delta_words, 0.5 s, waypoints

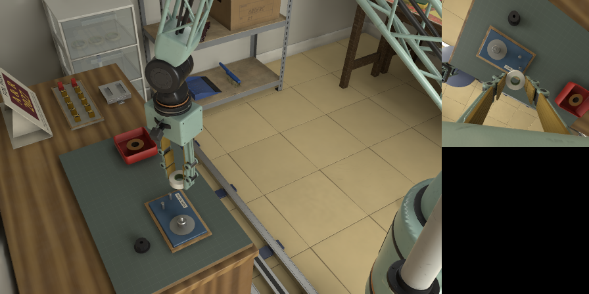R -114 807 792, -1 100 2, -80 -1 60, 54. Camera 921, 0 67 75, 100 0 0

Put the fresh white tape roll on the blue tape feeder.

R right 11 down 2 near 97 tipnear 1 ccw 3 close 10
